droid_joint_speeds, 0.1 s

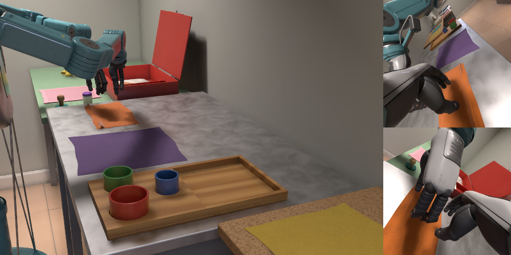R joints 69 18 -73 83 66 -57 -5, 520 20 99, 0 0 -100, 44 90 0, 46, tips 15 16 125, 21 78 126, 4 78 126. L joints 74 38 -84 105 78 -50 -11, 445 52 99, 1 0 -100, -25 97 -1, 46, tips 15 -16 124, 21 -78 125, 4 -77 125. Torso joints 333. Base. Camera 35 -1470 498, 44 83 -34, 88 -47 0

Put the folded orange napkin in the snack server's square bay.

[0.07, -0.22, 0.05, -0.49, 0.49, -0.08, -0.87, 0.52, 0.000, 0.000, 0.000, 0.000, 0.000, 0.000, 0.000, 0.000, 0.000, 0.01, -0.16, 0.03, -0.23, 0.41, -0.12, -0.71, 0.52, 0.000, 0.000, 0.000, 0.000, 0.000, 0.000, 0.000, 0.000, 0.000, 0.000, 0.000, 0.000, 0.00]
